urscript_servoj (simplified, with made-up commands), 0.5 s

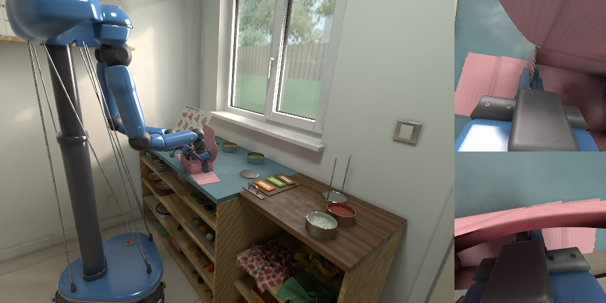R joints -13 5 87 -4 -78 16, 511 -129 838, 25 -1 -97, -5 -100 0, 9. L joints -24 -5 89 -21 -44 32, 525 78 845, 70 -4 -71, -4 -100 1, 7. Torso joints 772. Base. Camera -41 -1307 1416, 48 81 -33, 87 -49 5
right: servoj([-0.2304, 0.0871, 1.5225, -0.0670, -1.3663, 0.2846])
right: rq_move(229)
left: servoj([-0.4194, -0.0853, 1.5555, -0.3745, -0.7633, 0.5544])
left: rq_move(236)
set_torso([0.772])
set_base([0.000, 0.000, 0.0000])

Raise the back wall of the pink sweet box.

right: servoj([-0.2266, 0.0900, 1.5079, -0.0641, -1.3662, 0.2796])
right: rq_move(190)
left: servoj([-0.4216, -0.0806, 1.5362, -0.3896, -0.7522, 0.5676])
left: rq_move(243)
set_base([0.000, 0.000, 0.0002])
